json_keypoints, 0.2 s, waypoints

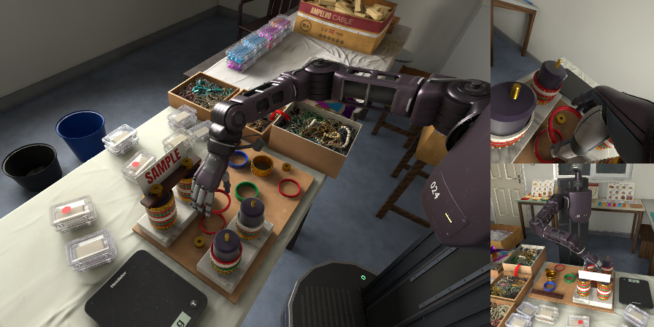R 550 -66 132, -11 7 -99, 45 89 2, 67, tips 16 2 105, 18 85 106, 3 77 105, -11 85 102, -23 84 88. Base. Camera 497 326 693, -1 -68 -73, -99 -7 8
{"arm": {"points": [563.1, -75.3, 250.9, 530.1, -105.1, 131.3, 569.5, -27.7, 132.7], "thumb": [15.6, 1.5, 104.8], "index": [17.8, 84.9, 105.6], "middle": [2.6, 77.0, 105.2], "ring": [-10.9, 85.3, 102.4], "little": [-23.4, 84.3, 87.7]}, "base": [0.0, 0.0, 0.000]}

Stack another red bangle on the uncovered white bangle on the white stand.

{"arm": {"points": [535.8, -70.4, 295.3, 505.8, -93.3, 175.9, 538.2, -29.3, 177.0], "thumb": [14.8, 13.2, 104.7], "index": [17.8, 84.8, 105.7], "middle": [3.3, 66.6, 104.3], "ring": [-10.9, 86.1, 102.3], "little": [-23.4, 84.6, 88.1]}, "base": [0.0, 0.1, 0.000]}
